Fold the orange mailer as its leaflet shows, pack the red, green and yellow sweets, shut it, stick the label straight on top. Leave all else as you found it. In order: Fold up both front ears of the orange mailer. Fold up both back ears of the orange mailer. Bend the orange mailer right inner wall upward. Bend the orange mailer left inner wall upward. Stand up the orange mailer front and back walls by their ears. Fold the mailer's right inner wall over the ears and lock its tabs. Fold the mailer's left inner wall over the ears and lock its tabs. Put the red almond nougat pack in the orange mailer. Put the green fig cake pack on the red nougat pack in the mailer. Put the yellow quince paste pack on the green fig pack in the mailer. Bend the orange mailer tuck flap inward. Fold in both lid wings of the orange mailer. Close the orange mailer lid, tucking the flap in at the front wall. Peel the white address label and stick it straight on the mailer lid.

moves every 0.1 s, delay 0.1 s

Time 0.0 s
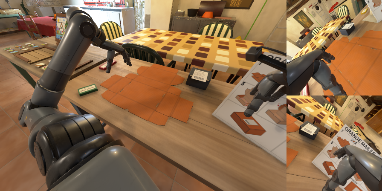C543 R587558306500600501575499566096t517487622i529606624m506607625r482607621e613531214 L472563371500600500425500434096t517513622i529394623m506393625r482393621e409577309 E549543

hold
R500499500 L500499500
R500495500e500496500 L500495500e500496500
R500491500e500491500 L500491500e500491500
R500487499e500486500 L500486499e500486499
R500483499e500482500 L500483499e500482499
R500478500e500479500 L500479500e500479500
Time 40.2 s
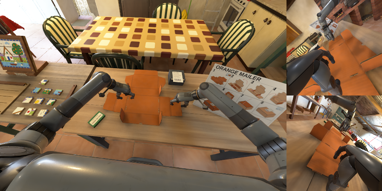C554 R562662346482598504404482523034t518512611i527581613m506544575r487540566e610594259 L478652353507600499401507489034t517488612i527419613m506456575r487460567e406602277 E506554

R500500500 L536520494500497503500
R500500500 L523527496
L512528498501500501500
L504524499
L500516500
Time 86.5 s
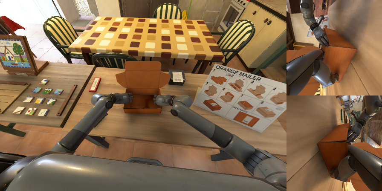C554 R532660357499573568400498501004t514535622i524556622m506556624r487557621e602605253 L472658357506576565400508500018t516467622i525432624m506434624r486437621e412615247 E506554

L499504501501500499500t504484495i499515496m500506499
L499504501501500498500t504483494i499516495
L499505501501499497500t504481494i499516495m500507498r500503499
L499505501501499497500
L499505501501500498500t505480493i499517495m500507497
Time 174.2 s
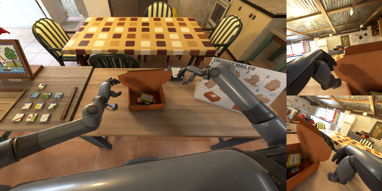C554 R564621370456590503464480591038t517521623i526575625m506576625r485577621e614592261 L462617349544569557529549418043t517483624i526424625m506423625r485423621e379577246 E492554

R499498514493510514500 L473504514488506487500e492481494
R499498513492510514500 L478504520487506487500e497491501
R498498513492510514500 L483503525487506487500e501498509
R497499513492511513500 L489502528488506487500
R494500511492510513500 L494502531489506488500
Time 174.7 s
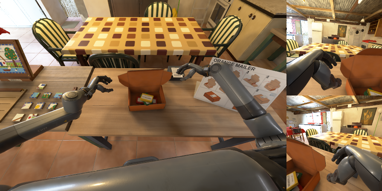C554 R563619377434575501487487598042t517518624i526576625m506577624r485577621e610596265 L450619358567566535528521406043t517483624i526424625m506423624r485423621e378572248 E492554

R490501509492510513500 L499503531489505489500
R487502507493509512500 L506503528491504491500
R486503505495508511500 L513503523494503494500
R489502502497505508500 L513503514497501497500
R494501500498503504500 L509502506
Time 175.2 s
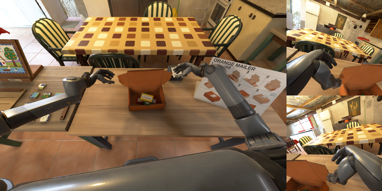C554 R556619381419559504504499600042t517518624i526576625m506577624r485577621e606600265 L453620372580557518522501402043t517483624i526424625m506423624r485423621e383569264 E492554

R497500499499501501500 L504501501
L501500500
hold
hold
R498500500t500504500i500496500m500497500r500498500 L503500500t500498500i500503500m500502500r500503500
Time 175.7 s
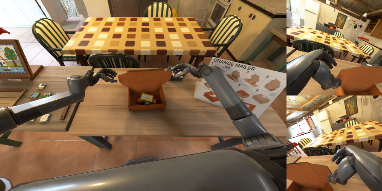C554 R555619382418557505506500600042t517518624i526576625m506577624r485577621e606600265 L455620373580557519522501403043t517483624i526424625m506423624r485423621e383569265 E492554

R495500499t500506500i499494500m500495500r500495500 L506499499499500500500t500495500i500505500m500505500r500505500
R491499498t500506500i499494500 L510499499i500505500r500505500
R487500498t500506500i499494500m500495500r500495500 L512499500t500496500i499505500m500505500r500505500
R485500498t500505500i499494500m500495500r500495500 L515500499t500496500i499505500m500505500r500505500
R485499498500499500500t500505499i499494499m500495500r500495500 L516498499t500496500i499506500m500505500r500505500
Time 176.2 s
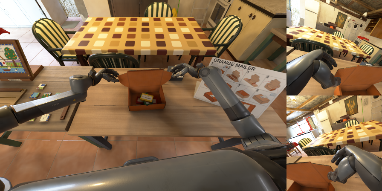C554 R550619381418557504506500600028t517525624i525568625m506571624r485571621e605602265 L460620373580557518522500403032t517478624i526430625m506429624r485429621e384569267 E492554

R487500497t500505499i499493499m500495500r500495500 L514498500500499501500t500496500i499506500m500505500r500505500
R489500497t500504500i499494500m500495500r500496500 L511500500t500496500i499506500m500505500r500505500
R493500498m500495500r500496500 L507500499t500496500i499506500m500505500r500505500
R497500500t500503500i500496500m500495500r500495500 L503499500t500496500i499506500m500505500r500505500
R499500500t500504500i499494500m500495500 L501499500t500495500i499506500m500505500r500505500
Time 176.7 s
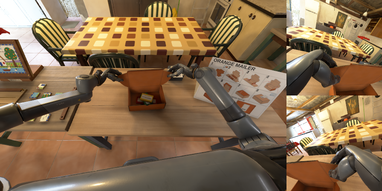C554 R545619380418557504505500600014t517531624i525559625m506563625r486564621e603602266 L466620373579558519523500403017t517472624i525440625m506437624r486437621e386568269 E492554

Rt500505500m500495500r500495500 Lt500495500i499506500m500505500r501506500
Ri499494500m500495500r500495500 Lt500495500i499507499m500505500r501506500
Rt499500500m500495500r500495500 Lt500495500m500505500r500500499
Rm500495500r500495500 Lt500495500m500505500r500499499
R500500499500501500500t500502499i500498499m500500499r501494500 L501501499500499500500t500495500i500501500m500505500
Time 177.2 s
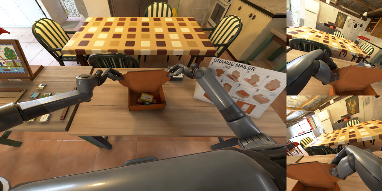C554 R545619380418557504505500600003t517534624i524552625m506555625r487557621e604602266 L466620373579558519523500403002t517465624i524448625m506445625r486443621e386568269 E492554

R499501498500504500500t501511497i500495498m500499499r500498499 L501501498500496500500t500496499i500502499m500501499
R498502495500508500500t502518494i499491496m500498498r500497499 L503501496500492500500t501489496i499507497m500502498r500501500
R497502493500513500500t502522492i499489495m500496498r500496498 L505502494500488500500t502482493i499511496m500505497e500515491
R496503491500517500500r500496498 L506502492500484500500t502481492i499512495m500506497r500502499e502522489
R493503489500519500500r500495498 L508502490500482500500i499513495m500507497e506526490
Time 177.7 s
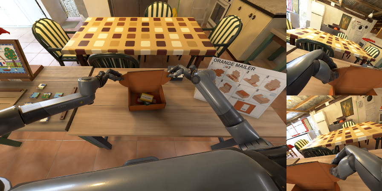C554 R544620378420558516520500598000t516537623i524550624m506553623r487555621e600608258 L466620372576558530537500407000t516462623i524448625m506445624r486442621e385574266 E492554

R491503489500519500500t503519493 L511503490500481500500t503482493r500503499e510531491
R489504489500519501500 L513503490500481499500r500502499
R487504489500519501500i499488495m500496498 L515503490500481499500i499513494
R485504488499518501500 L517504490500482500500e523532502
R484505487499518500500e454514480 L519504490499483500500e528536501
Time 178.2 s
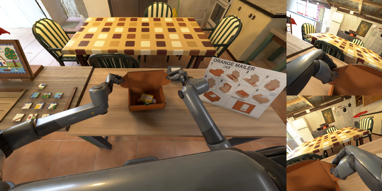C554 R542620373431557544553499585000t517538623i524552625m506553623r487553620e577621245 L469621367560558556568501426000t516461623i524447625m506446624r487443620e392589263 E492554

R484506487499517500500e463508481 L519505489499483500500e530533503
R483507486499516500500e469505482 L519506489500484500500e530527506
R481507487500514500500e476502485 L521506490500486500500
R480508487500511500500m500498499e483501488 L522507490500489499500e532524504
R479509487500508501500e490500490 L524507490500492499500e533525498
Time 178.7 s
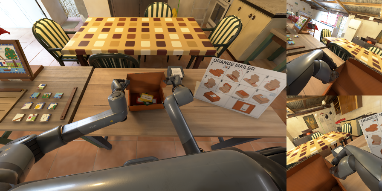C554 R538622367447557562576499565000t518538623i524555626m506553623r487551619e564623237 L474622362541557571586501449000t518462623i524445626m506447624r487443620e404601264 E492554

R479511488500506502500e497499491 L524509490500494498500e530521496
R481513488502503504500e506498490 L522511490502497497500e523517491
R485516489504499504500e514497488 L519513490504500497500e517517484
R489518489504496505500e521495487 L515515490505504496500e510515477
R491519489504494505500e525493487 L512517489505506496500e504512474
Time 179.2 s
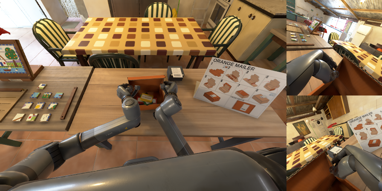C554 R534625359455551574585498553004t519539623i525563628m506557625r487551619e565621228 L480626355530551580593502464004t519461623i525437627m506443626r487443620e418613257 E492554

R493521490503492505500e521493486 L509519490505508496500e499509473
R495521491503491505500e515494485 L508520491504510496500e496507473
R497522493503490504500 L505520492503510496500e494504474
R499521495502490504500 L503519494502510496500e493502476
R500519497501490503500 L502517496502510497500e492500480
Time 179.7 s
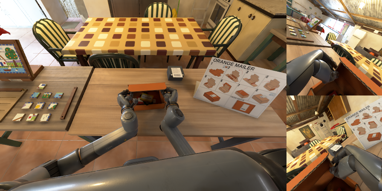C554 R535633353447540574581498559005t517538623i525563628m506557625r487551619e571618220 L480633349538541583591502458005t517462623i525438627m506443626r487443620e417617243 E492554

R499515499500492503500 L502514498501509498500e493499485
R497511500499494502500t503519493i498478492 L503510500500507498500t503480492i498522492e496499490
L504506501e500501493
R495506502 Le500501497
hold
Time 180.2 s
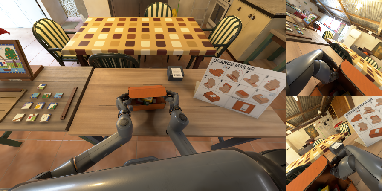C554 R536636352441537572577499563006t516537623i525560627m506557625r487551619e571617217 L479637347544537582588501452006t516463623i525440627m506443626r487443620e416617237 E492554

Rt505520492i498480493 Lt505479492i498520493
hold
Rt505518493i498481493r500501501 Lt505481493i498519494m500509496r500499501
R495504502t504515495i499483494m500494498 Lt505484495i499517495m500508497e502500498
R496503501499497500500t504512496i499484495m500495498 L504502502498503500500t503489497i499512497m500506498e505502494
R498502501499498500500t503511497i499485496 L503501501499502500500t501496499i500504499m500502499r500501499e506503493
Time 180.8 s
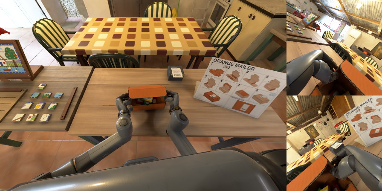C554 R537636352441537572577499564006t517537623i525561627m506557625r487552620e571617217 L479637347544537582588501452006t517464624i525440627m506443626r486442620e417618235 E492554

R499501501499499500500t503510497i499486496m500496498 L502501500499501500500t499500500i500499500m500499500r500500499e506503493
R499501500500500500500t502509498i499487496m500496499 L502500500499500500500t499501500i500498500m500498500r500499499e507503493
R499500500t502508498m500497499 L500500500500500500500t499502500m500498500r500497500e506503494
Ri499489497 Lt499502499i500498499m500497499r500497500e503502496
Lt500505499i500495498m500494499r499494501
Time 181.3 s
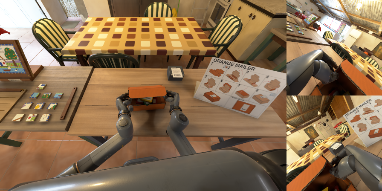C554 R537636351442536573578499563005t517536623i525559627m506556625r487552620e570617216 L479636346543537582588502453011t516466624i525436628m506441626r486441619e420619231 E492554

Rt502507498 L501500498499502500500t500511500i501492497m500490499r499490501
L499500494499504500500t501515500i502485497m500491499r499484501
L496499487498509501500i501489498m500490500r499489501e487494483
Ri499490497m500498499 L494498479496512502500t500506500i500496500e482490474
L493495471496513502500i500502501m500496500r500499500e475485472
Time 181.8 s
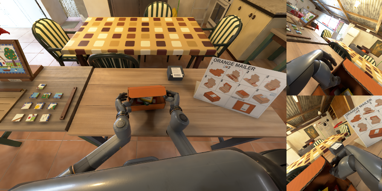C554 R537636351442536573578499563005t518536624i525559627m506556625r487552620e570617216 L478636342551540576583501444039t517480623i526422624m506428625r485425621e415617224 E492554

L492493468497513502500t500502501i500502501m500497500r500498500e474482471
L488487473497511505500t500507500i500495500m500492500r499493500e473480477
L485481481497510508500t500507500i501494500m500492500r499493500
L485476494497510511500
L487472505497510513500
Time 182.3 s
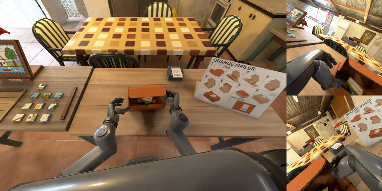C554 R537636351441536573578499563005t518536624i525559627m506556625r487552620e570617216 L473630328561551561569504428052t516487624i527419625m506419625r484419621e399605217 E492554

R499502500 L493472513496510514500i500499500r500499500
L499474517496511515500e476478542
L504476519496511515500e480478546
L506477519496511515500
L510478519496511516500
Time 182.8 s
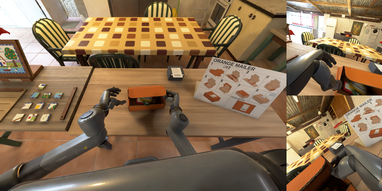C554 R537636351442536573578499563005t518536624i525559627m506556624r487552620e570617216 L471616335555570545550515415055t516489624i527418625m506417625r484418621e387594238 E492554

L514480519496511516500
L520484517496511515500
L524488514496512515500
L528492510497512515500
L531496507497511515500e519491545
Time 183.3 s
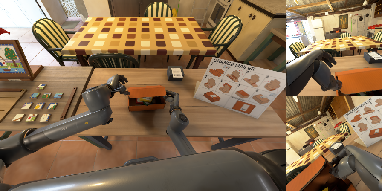C554 R537636351442536573578499563005t518536624i525559627m506556624r487552620e570617216 L481607344540587529526519405055t516489624i527418625m506417625r484417621e392588263 E492554

L532499505496510515500e523490544
L533500505496511515500
L533502504496511515500
R499501500 L533503503497511514500
L534505502497511514500
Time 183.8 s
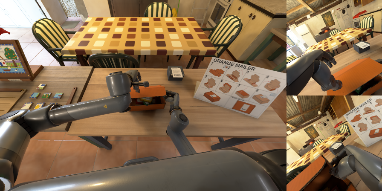C554 R537636351442536573578499563005t518536624i525559627m506556624r487552620e570617216 L496607346520596517503517401055t516489624i527418625m506417625r484417621e403583281 E492554

Rt500508498i499491497m500499500 L534507502497510513500
L531508502497507510500e531492522
L525508502498505506500e524494515
L514505501e514497508
L505503500
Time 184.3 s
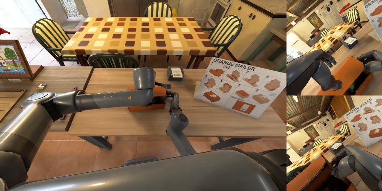C554 R536636351441536573578499563005t518536624i525559627m506556625r487552620e570617216 L513612347501600510484510402055t516489624i527418625m506417625r484417621e421579295 E492554

L501501500
L500500500500500500500
hold
hold
Rt501510496i499490497m500498499 L500502500
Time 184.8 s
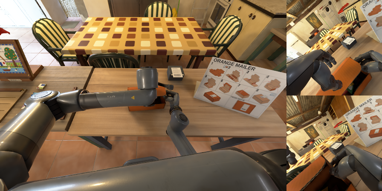C554 R537636351441536573578499563005t518536624i525559627m506556625r487552620e571617216 L514612347501600510484510402055t516489624i527418625m506417625r484417621e422579295 E492554

Rt501510497i499491498 L499505500
Rt500503499i500497499m500499500 L499509499
Rt500499501i500501500m500501500r500501500 L498513499
Rt500498500r500502500 L498514499501500499500
Rt500498500i500502500m500503500r500503500 L498513499
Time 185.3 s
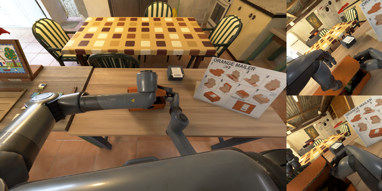C554 R537636351441536572577499563008t518535624i525561627m506557625r487553620e571617216 L514617346502599510484510402055t517489624i527418625m506417625r484417621e421581294 E492554

Rt500497499i500502499m500503500r500503500 L499509499
R500500500t500494500i501506499m500506500r499507500 L499506500500499500500t500501500
R501499498499498500500t500490500i501513498m500510500r499511500
R503499494499496499500t499486500i501514498m500513500r499515501
R506498487498492498500t499490500i501509499m500511500
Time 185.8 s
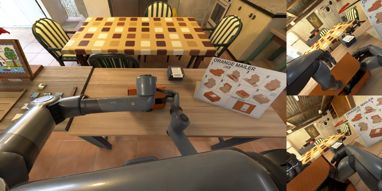C554 R537636350439537570575499566029t517525624i526572625m506568625r486565621e574616216 L514619346502599510485511402055t517489624i527418625m506417625r484417621e421583293 E492554

R509497479497488498500i500503500r499510500
R512496473497487498500i500499500 Lt500501500
R516495472497489498500t500499500i500499500m500501500
R522491480498492498500t500494500i500505500m500506500r499507500
R527488494498495499500t500488500i501511500m500512500r499512500
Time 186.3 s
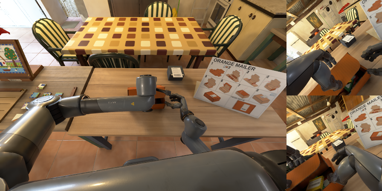C554 R545633337429544555561500579042t517518624i526576625m506576625r485576621e595602209 L513619346502599511485511402055t517489624i527418625m506417625r484417621e421583293 E492554

R528486515495497501500t500487500i501512500m500513500r499513500e551468528 Lt500501500
R526484534492497502500e560462554
R517485547488497503500e556456574
R506488553485496503500e542454582
R494491554484496502500i500501500e524458583
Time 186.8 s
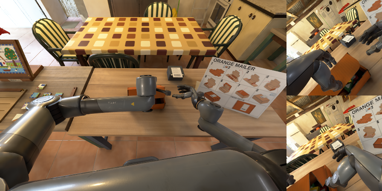C554 R554626354423548541554517582067t516505624i527588625m506589625r484589621e622582238 L513620346502599510485511402056t516490623i527418625m506417625r484417621e420583293 E492554

R487494553484496502500e508468577 Lt501499500
R479498549484496503500e494485568 L499501499
R470501544484496503500e485497561 L499502499
R460505534484496503500e478505556 L500505499502500500500t500499500
R453508525485496503500 L500509499504500499500
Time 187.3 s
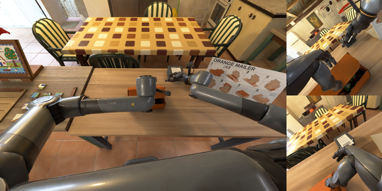C554 R541625379417552520546544577067t516505623i527588625m506589625r484589621e618575274 L513620346502599512485512402056t517490623i527418625m506417625r484417621e420583293 E492554

R449511515488496502500 L499512498507500498500
R449514508490497502500 L499514498510500498500
R456517504493498501500 L499514500513500498500t500497501
R465519501496499501500 L499514503514500498500
R476520498e484513508 L499514506511500499500t500496500e497505495
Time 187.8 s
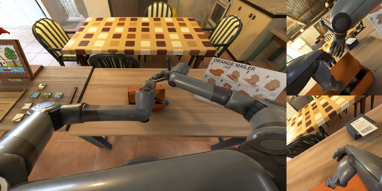C554 R517633383414551507540558571067t516505623i527588625m506589625r484589621e604585290 L513626346505595531486531406058t517491624i527417625m506417625r484417621e419588289 E492554

R485520495499500500500 L499513509507500499500i500502500m500501500r500504500
R492516495 L499511511502500500500t500492500i500504500m500502500r500506500
R497512495500500500500 L499510512497500500500t500493500
R500508496 L499508511496500500500
R500507496 L499507508497500501500
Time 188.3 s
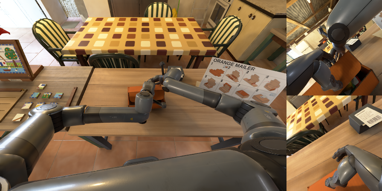C554 R512640382414551507540557572067t516505623i527588625m506589625r484589621e601588291 L513631351506594533486533407056t517491624i527418625m506419625r485423621e419589289 E492554

L499505506498500501500
Rr500499501 Li500502500
Lt500495500
Li500501500
Lt500496500
Rr500498500 L500504504497500501500
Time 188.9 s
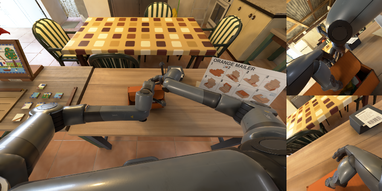C554 R512640381415552506540556572067t516505623i527588625m506589625r484590621e601588291 L513631352505595531486532406056t517491624i527418625m506419625r485423621e419588289 E492554

L500506505494500501500t500496500i500501500
L499509506493500501500t500495500
Rr500498500 L499511506495500501500t500492499i500503500
L499513503499500501500t500490499
L499513500502500500500
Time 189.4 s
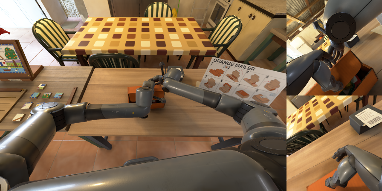C554 R512640381415552506540556572067t516505623i527588625m506589625r484589621e601588291 L513635353504597525486525404058t517492624i527418624m506418625r485423621e421588290 E492554

L499511499503500500500m500502500
L499509500502500500500e500501499
L499507501t500493500i500502500m500501500
L499505502t500495500i500501500
Rr500498500 Lt499496500
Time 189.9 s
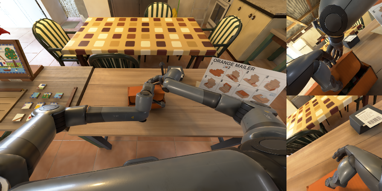C554 R512640381415552506540556572067t516505623i527588625m506589625r484589621e601588291 L513637353505595530486530406057t517492623i527418624m506418625r485423621e420590289 E492554

Li500500501
L499505502499499501500t499497500i500499501
Rr500498500 L499506500501500501500
L499507499503500500500t500494500i500501500
L499510497505500500500t500491500i500503500
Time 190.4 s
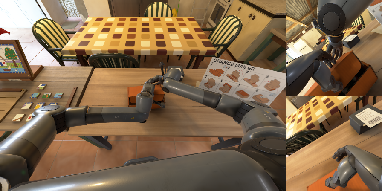C554 R512640381415552506540556572067t516505623i527588625m506589625r484589621e601588291 L513638352505595532487533406059t517493623i527417625m506418625r485423621e420591288 E492554

L499511495505500500500t500490500i500504500m500502500
L499511494500500500500
L499510495494500501500t500492500m500504500
L500507498487500502500i500505500
L500505501482500503500t499494500
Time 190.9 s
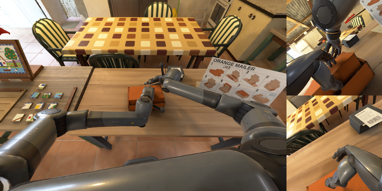C554 R512640381415552506540557572067t516505623i527588625m506589625r484588621e601588290 L513642350505596528486529405058t517491624i527417625m506416625r485423621e421592287 E492554

L500504502480501503500t500493500m500504500e506488512
L500505503480501503500t500491499m500504499e508487513
L500505504480500504500t500490499i500505499m500505499
Rr500499500 L500505504481500504500
Rr500500501 L499506504484500503500t500493500r500501500
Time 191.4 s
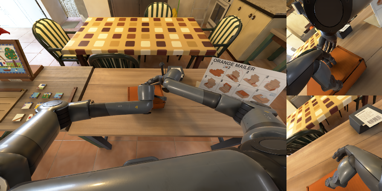C554 R512640381415552506540557572067t516505623i527588625m506589625r484588621e601588290 L513643350499600494486494401047t517484623i527421624m506420624r485423621e425587293 E492554

Rr500501500 L500506502488500502500t499505501i500497501m500498501r499494500
L500506500i500496501m500497501
L500505499498501500500i500495501m500496501
R500500500500500500500 L500500500500500500500i501495500
Li501494500m500496500
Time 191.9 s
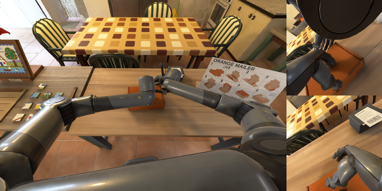C554 R512640381415553506540557572067t516505623i527588625m506589625r484589621e601588291 L513644350498599484486484402054t516489624i527419625m506418625r484418621e428586294 E492554

Lm500497500
hold
hold
R500503500499501501500 L500504500499500500500
R501505499498501502500 L500507500499501500500
